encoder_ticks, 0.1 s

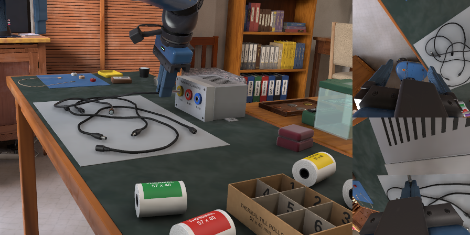R joints 4 37 45 16 -69 36, 691 -205 50, 24 24 -94, -66 -67 -34, 6. L joints -12 31 82 0 -113 12, 596 109 180, 0 0 -100, 0 -100 0, 94. Torso joints 725. Camera -208 -505 251, 92 28 -27, 30 -95 4
2099,2468,2563,2232,1258,2459,6,1915,2401,2976,2048,767,2181,94,725

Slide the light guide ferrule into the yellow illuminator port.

2098,2468,2569,2227,1252,2465,0,1914,2400,2979,2048,766,2181,94,726
